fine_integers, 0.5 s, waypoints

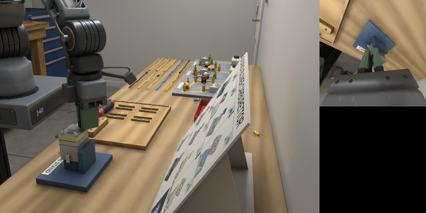R 428 -242 937, -1 -2 -100, 72 -69 0, 8. Base. Camera 707 -832 1221, -18 92 -36, 98 20 1
42834,-24195,93737,28769,12324,-265,824,0,0,0

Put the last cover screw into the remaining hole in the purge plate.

42923,-24237,94076,28742,12329,-237,1629,8,0,2
